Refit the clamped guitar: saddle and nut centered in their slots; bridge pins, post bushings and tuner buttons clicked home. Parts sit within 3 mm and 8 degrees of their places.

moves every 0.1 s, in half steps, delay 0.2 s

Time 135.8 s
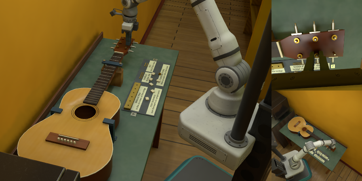C538 R500714618500600499524501597012e560609564

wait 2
R500496500
R500486500
R500484500500500500488
R502490499
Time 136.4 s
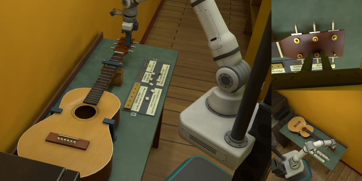C538 R500713618500600499524501597021e561608563

hold
R500500500
hold
hold
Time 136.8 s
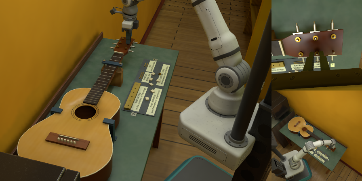C538 R500711618500600499524501597008e561608563

R500504500
R500512500
R500520500
R500526500
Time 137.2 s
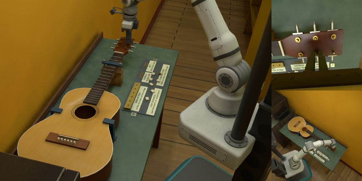C538 R500712618500600499524501597008e561608563

R502532499
R502540499
R502544499
hold
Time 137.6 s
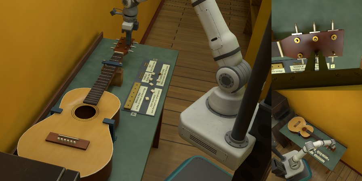C538 R500713618499600500524500597008e560608563

hold
R500528500
R500512500
R500496500
R502480499
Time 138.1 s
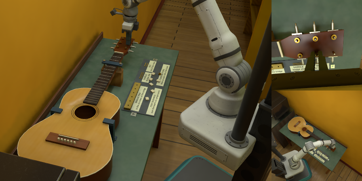C538 R500713618500600500524500597008e561609563

R511470494
R524472486500500500515
R548486470500500500500
R570496457
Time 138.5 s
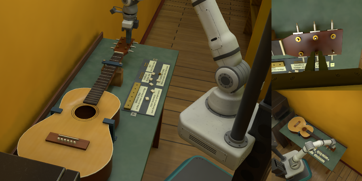C538 R501709617500600499524501597008e563606561

R586508447
R589522445
R581540448
R577554452
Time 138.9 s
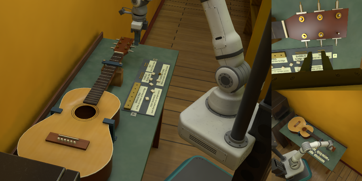C538 R516709608500600500524500597023e573598554

R572564456
R570568457
R568570456
R561570461
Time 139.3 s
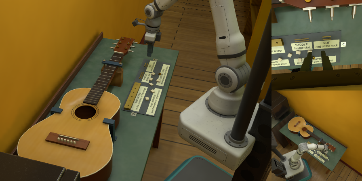C538 R531720599500600500524500597023e578595551

R541566475
R520560487
R506546495
R502532499
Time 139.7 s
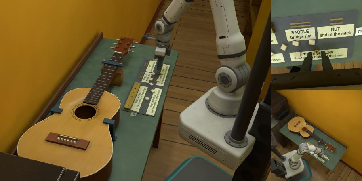C538 R542734592500600500524500597023e576597555

R500516500
hold
hold
hold
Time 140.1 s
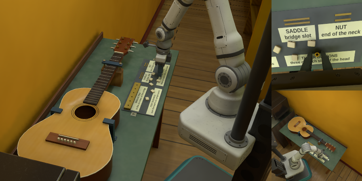C538 R542740592500600499524501597023e573599558

R500498503
R500498503500500500477
hold
hold
hold
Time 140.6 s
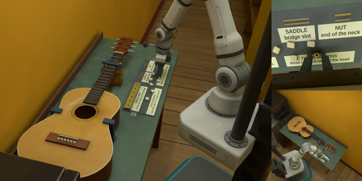C538 R542740592500600499524500597018e574599558

R500498500
R498482501
R494462505
R476440521
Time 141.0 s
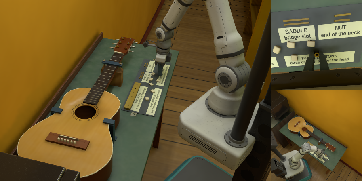C538 R542739592500600499524501597012e574599557

R457426542
R442420556
R438420560
R436422561
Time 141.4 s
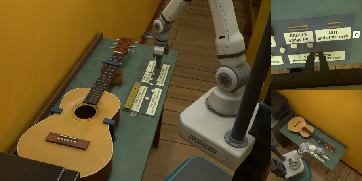C538 R536727598500600499524500597012e577596554

R435428562
R428442567
R422460572
R419480578
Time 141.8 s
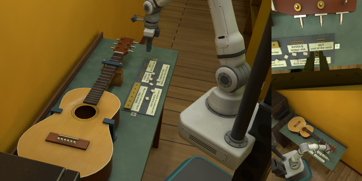C538 R523711610500600499524501597012e574599556

R420492576
R436500561
R457500542
R481500521
